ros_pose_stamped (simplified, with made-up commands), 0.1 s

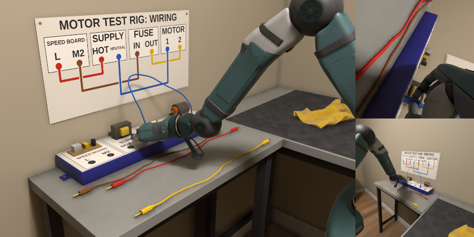R 685 -47 57, 69 -59 -41, 67 74 6, 0, tips 17 35 106, 18 56 108, 6 45 62. Base. Camera 143 715 459, 46 -82 -35, -87 -49 0
pose: {position: {x: 0.6846, y: -0.0473, z: 0.0566}, orientation: {x: 0.319, y: 0.776, z: -0.171, w: 0.516}}
gripper: {position: 0.0004}
thumb: {thumb_x: 0.0166, thumb_y: 0.0352, thumb_z: 0.1064}
index: {index_x: 0.0184, index_y: 0.0564, index_z: 0.1085}
middle: {middle_x: 0.0064, middle_y: 0.0448, middle_z: 0.0624}
base: {forward: 0.0000, left: 0.0000, turn_left: 0.000}

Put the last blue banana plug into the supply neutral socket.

pose: {position: {x: 0.6847, y: -0.0474, z: 0.0541}, orientation: {x: 0.319, y: 0.777, z: -0.171, w: 0.516}}
gripper: {position: 0.0053}
thumb: {thumb_x: 0.0166, thumb_y: 0.0302, thumb_z: 0.1074}
index: {index_x: 0.0174, index_y: 0.0604, index_z: 0.1085}
middle: {middle_x: 0.0065, middle_y: 0.0448, middle_z: 0.0623}
base: {forward: -0.0001, left: 0.0000, turn_left: 0.000}
